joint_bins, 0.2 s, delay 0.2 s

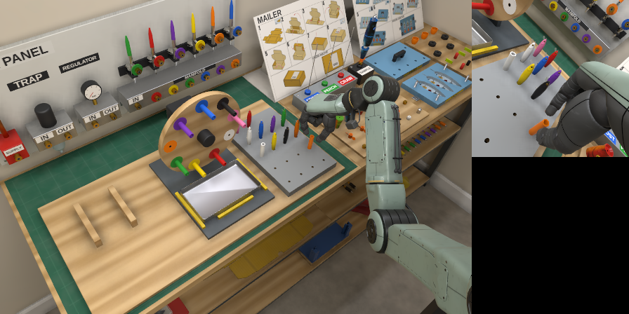R joints 111 40 87 31 -98 -38, -50 -655 897, 3 -5 -100, 48 -87 6, 12, tips 19 34 149, 20 79 150, 8 52 89, -13 48 80. Torso joints 513. Base. Camera 517 27 1732, -28 -61 -74, -92 39 3

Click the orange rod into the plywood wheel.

128 127 127 128 130 127 0 128 131 128 129 125 128 128 128 128 128 128 128 128 128 128 128
